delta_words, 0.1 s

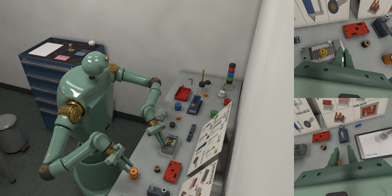R -128 998 779, 69 67 -28, -37 0 -93, 26. L 54 1079 1015, 42 71 -57, -80 -2 -61, 7. Base. Camera 1157, -2 59 81, 100 4 0

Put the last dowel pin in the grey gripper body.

R right 0 L down 7 tipaway 0 close 6 B500500500
